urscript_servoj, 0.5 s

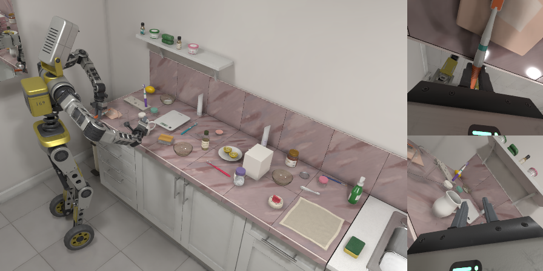R joints 39 86 -75 100 31 47 153, 442 -308 171, 64 76 1, 32 -28 90, 34. L joints 88 33 -118 118 -92 61 107, 293 91 19, -20 -9 -98, 41 -91 0, 16. Torso joints 472. Base. Camera -340 -1919 1325, 50 65 -57, 82 -57 8
servoj([0.6829, 1.5044, -1.3159, 1.7501, 0.5387, 0.8139, 2.6711]) # right
rq_move(177) # right
servoj([1.5416, 0.5705, -2.0621, 2.0516, -1.6112, 1.0621, 1.8669]) # left
rq_move(219) # left
set_torso([0.472])
set_base([0.000, 0.000, 0.0000])

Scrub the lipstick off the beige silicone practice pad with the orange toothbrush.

servoj([0.6863, 1.5090, -1.3137, 1.7543, 0.5367, 0.8111, 2.6785]) # right
servoj([1.5418, 0.4865, -2.0412, 1.9904, -1.5708, 1.0667, 1.8787]) # left
rq_move(255) # left
set_torso([0.468])
set_base([0.000, 0.000, -0.0004])
